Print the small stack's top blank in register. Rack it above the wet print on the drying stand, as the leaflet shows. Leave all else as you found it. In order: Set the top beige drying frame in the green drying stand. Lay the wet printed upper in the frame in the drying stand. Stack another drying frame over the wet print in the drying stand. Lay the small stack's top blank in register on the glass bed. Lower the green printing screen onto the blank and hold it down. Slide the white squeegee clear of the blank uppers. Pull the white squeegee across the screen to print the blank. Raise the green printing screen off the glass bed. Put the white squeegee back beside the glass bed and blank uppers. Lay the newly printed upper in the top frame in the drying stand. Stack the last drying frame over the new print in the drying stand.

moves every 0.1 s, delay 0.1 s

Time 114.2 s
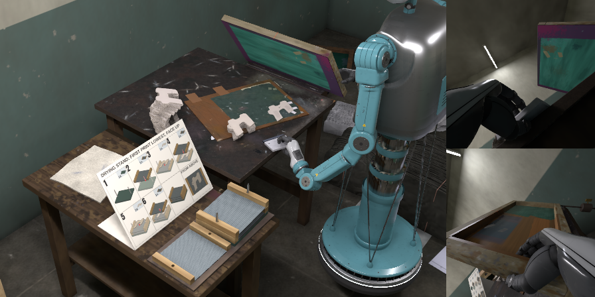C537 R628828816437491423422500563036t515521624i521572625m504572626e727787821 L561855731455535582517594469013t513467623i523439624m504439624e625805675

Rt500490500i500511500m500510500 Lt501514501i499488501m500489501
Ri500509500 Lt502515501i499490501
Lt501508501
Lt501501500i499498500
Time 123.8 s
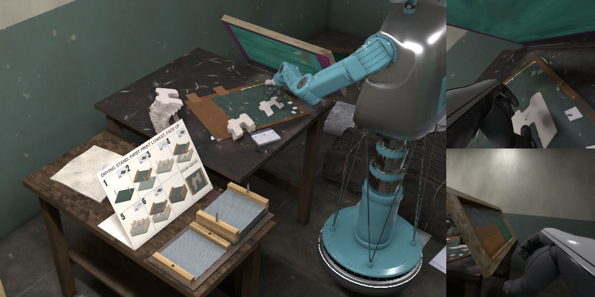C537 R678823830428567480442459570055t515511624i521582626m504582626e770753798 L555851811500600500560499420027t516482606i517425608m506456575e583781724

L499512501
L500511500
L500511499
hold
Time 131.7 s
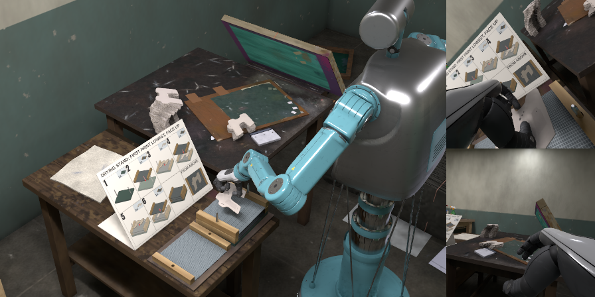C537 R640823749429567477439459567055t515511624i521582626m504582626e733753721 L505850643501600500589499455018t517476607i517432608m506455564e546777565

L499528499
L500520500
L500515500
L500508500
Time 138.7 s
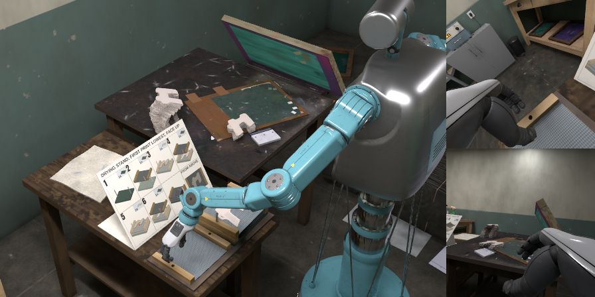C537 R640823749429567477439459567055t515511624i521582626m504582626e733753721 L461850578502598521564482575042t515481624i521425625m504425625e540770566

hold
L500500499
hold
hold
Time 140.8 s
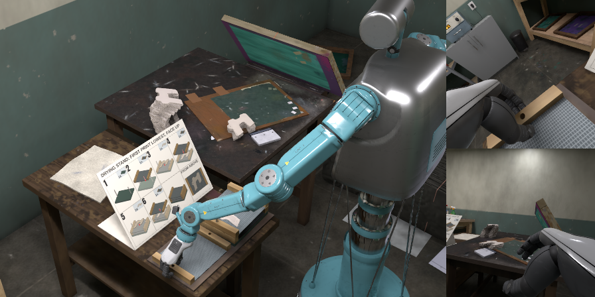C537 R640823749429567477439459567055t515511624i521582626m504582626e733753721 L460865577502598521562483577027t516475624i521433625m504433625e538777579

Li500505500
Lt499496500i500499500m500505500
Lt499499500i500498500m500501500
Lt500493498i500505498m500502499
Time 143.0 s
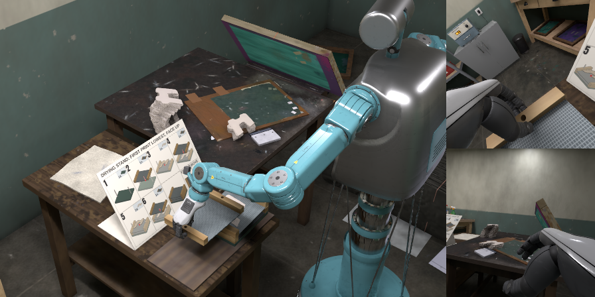C537 R640823749429567477439459567055t515511624i521582626m504582626e733753721 L474833593502597523560481577018t515471624i522439625m504438625e543762556

L533502539501499499500e501511508
L532502539501499499500e500513511
L531502538500499500500e500517514
L528503533500499499500e501517514
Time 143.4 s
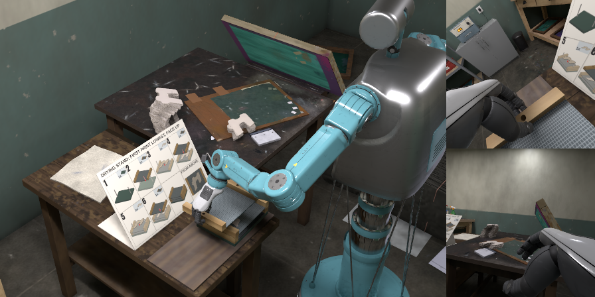C537 R640823749429567477439459567055t515511624i521582626m504582626e733753721 L488834609502597523559480578018t515471624i522439625m504438625e543768560

L521502524
L513501515t503479493m501506498
hold
hold
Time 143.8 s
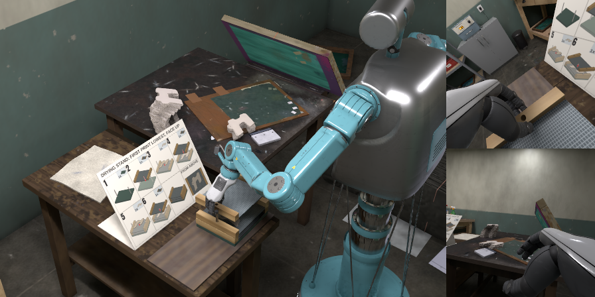C537 R640823749429567477439459567055t515511624i521582626m504582626e733753721 L496835618502597523558480579018t515471624i522439625m504438625e544772564

hold
L500504499502498500500
L500508498503498501500
L500510498
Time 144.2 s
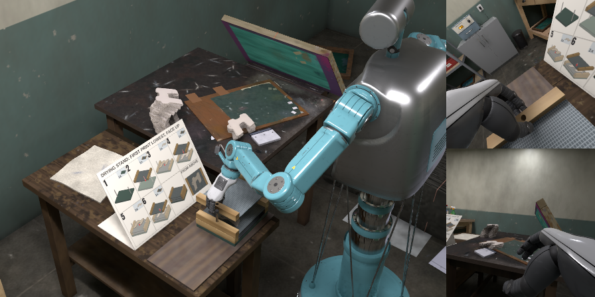C537 R640823749429567477439459567055t515511624i521582626m504582626e733753721 L496836618501597524557479579018t515471624i522439625m505438625e544773563

L500510499
L500510500501499500500
L500509501
hold
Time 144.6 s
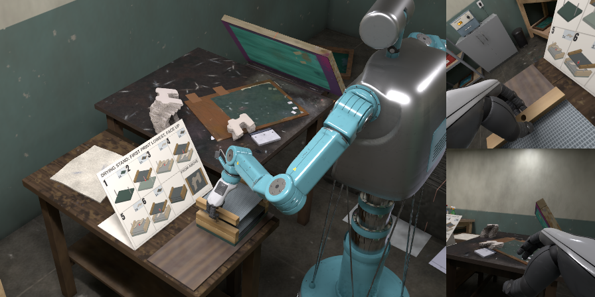C537 R640823749429567477439459567055t515511624i521582626m504582626e733753721 L496840618500597526556479580018t515471624i522439625m505438625e545774564

L501502500
hold
hold
hold
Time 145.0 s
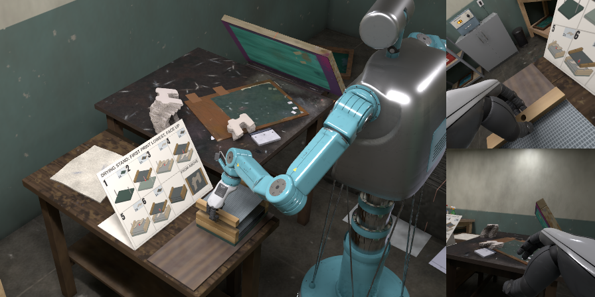C537 R640823749429567477439459567055t515511624i521582626m504582626e733753721 L496842618500597526556479580018t515471624i522439625m505438625e545775564

L500505501499500500500
L500510501
L500512501499500499500
L501511500
L500511500
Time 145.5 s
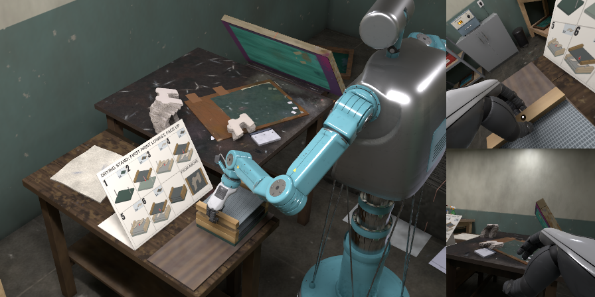C537 R640823749429567477439459567055t515511624i521582626m504582626e733753721 L496845618501597524556480580018t515471624i522439625m505438625e546777566

L500510500
hold
L500501500t504479493i498513495
hold
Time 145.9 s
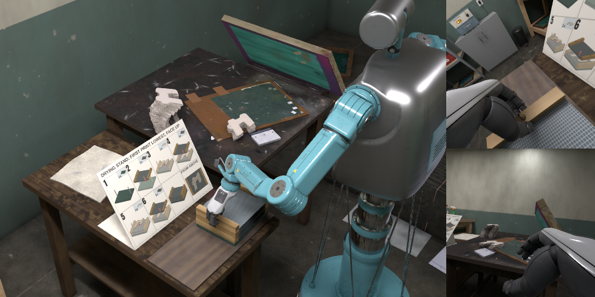C537 R640823749429567477439459567055t515511624i521582626m504582626e733753721 L496848618501597524556480580018t516471624i521439625m505438625e546778566

hold
L501501500t502489497i500506498m500503499
Lt500499500i501500500m500501500
Lt500501500i501499500m500499500
Lt500502500i500498500m500498500
Lt500502500i500498500m500497500
Lt500502500i500497500m500497500
Lt500507500i500490500m500492500
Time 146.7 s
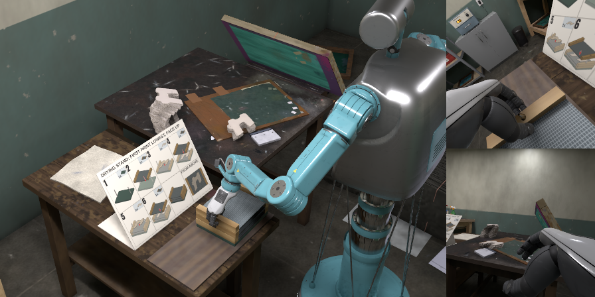C537 R640823749429567477439459567055t515511624i521582626m504582626e733753721 L496849618501597524556480580023t515474625i522436625m505435625e547778566

Lt500507500i500490500m500491500
hold
hold
hold
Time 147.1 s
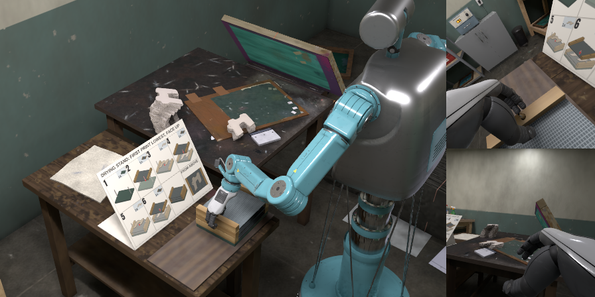C537 R640823749429567477439459567055t515511624i521582626m504582626e733753721 L496849618501597524556479580039t515480625i522426625m505426625e547778566

hold
L501494499
L502483498
L503472495500501501500
L503464491499502504500e495478482
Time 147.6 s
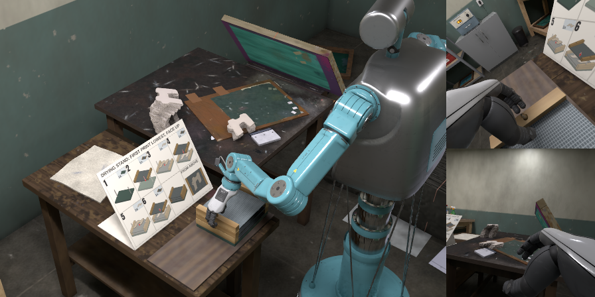C537 R640823749429567477439459567055t515511624i521582626m504582626e733753721 L496844617501597524557480580040t515481625i522426625m505425625e546775563

L500466486497503508500
L495476482495504512500
L492485479494505515500
L491489479494506516500
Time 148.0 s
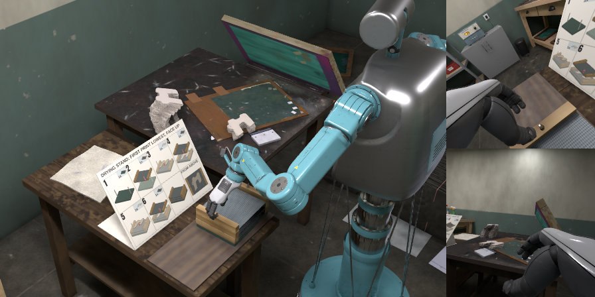C537 R640823749429567477439459567055t515511624i521582626m504582626e733753721 L495832611488597520562492578040t515481625i522426625m505425625e546766555

L490490479494506516500
L490490479494506517500
L490490479495506517500
L490490479495506516500
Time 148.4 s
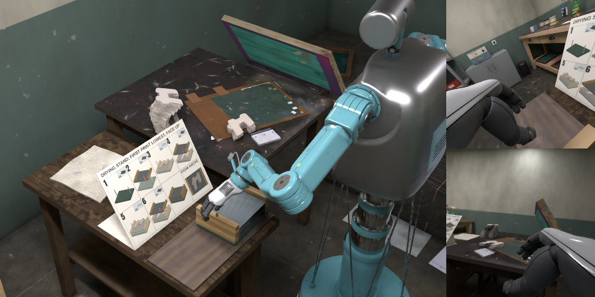C537 R640823749429567477439459567055t515511624i521582626m504582626e733753721 L490827602466593513568515571040t515481625i522426625m505425625e547759549

L491491481495505515500
L493493485495504512500
L496495490497503508500
L498498495
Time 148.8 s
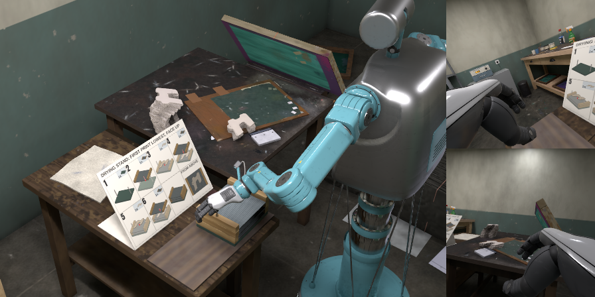C537 R640823749429567477439459567055t515511624i521582626m504582626e733753721 L486823594450586510569533565040t515481625i522426625m505425625e548754546

hold
hold
hold
hold
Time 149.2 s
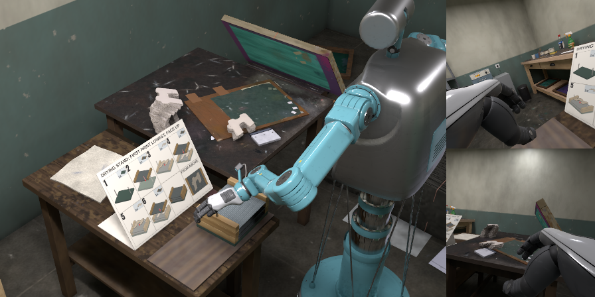C537 R640823749429567477439459567055t515511624i521582626m504582626e733753721 L486823593448585511569534564040t515481625i522426625m505425625e548754546

hold
hold
hold
hold
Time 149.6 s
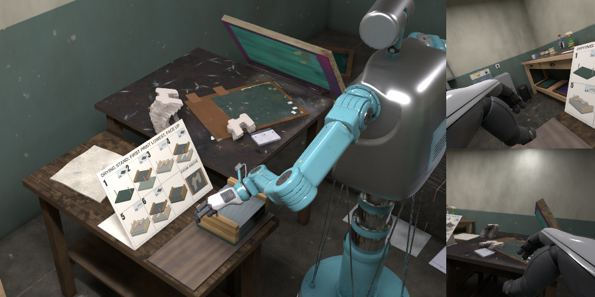C537 R640823749429567477439459567055t515511624i521582626m504582626e733753721 L486823593448585511569534564040t515481625i522426625m505425625e548754546

hold
hold
hold
hold
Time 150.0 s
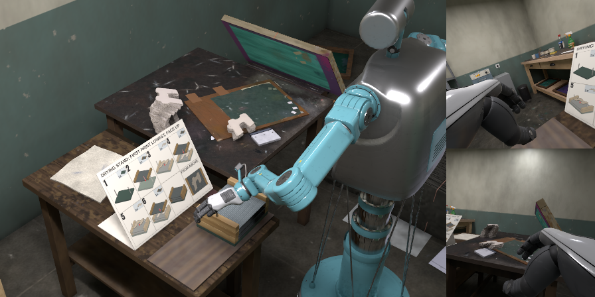C537 R640823749429567477439459567055t515511624i521582626m504582626e733753721 L486823593448585511569534564040t515481625i522426625m505425625e548754546

done
